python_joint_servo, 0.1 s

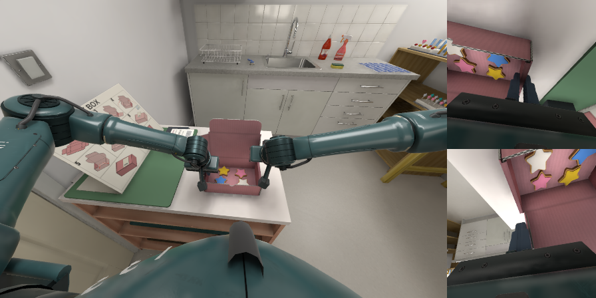R joints 99 30 -117 116 -136 69 -79, 504 -96 134, 65 1 -76, -2 100 -1, 0. L joints 91 32 -115 109 -120 64 -92, 472 114 58, 35 0 -94, 0 100 0, 9. Torso joints 401. Base. Head 6 43. Camera 111 8 534, 72 7 -69, 10 -100 0
right.servo_j([1.732, 0.528, -2.036, 2.032, -2.378, 1.204, -1.381])
right.gripper.move(0.000)
left.servo_j([1.592, 0.556, -2.008, 1.899, -2.091, 1.121, -1.614])
left.gripper.move(0.009)
torso.move(0.401)
base.move(0.000, 0.000, 0.000)
head.move(0.100, 0.758)

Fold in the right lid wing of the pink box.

right.servo_j([1.716, 0.449, -2.010, 1.960, -2.345, 1.229, -1.366])
left.servo_j([1.587, 0.556, -2.010, 1.895, -2.092, 1.112, -1.620])
